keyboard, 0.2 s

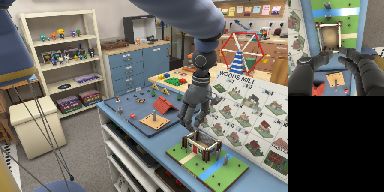R 166 414 592, -6 100 6, -87 -3 -49, 11, tips 0 -18 176, 15 16 178, -15 16 178. Camera 544, -3 43 90, 100 7 0

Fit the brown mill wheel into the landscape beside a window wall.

> a6 r3 w48 k1 e10
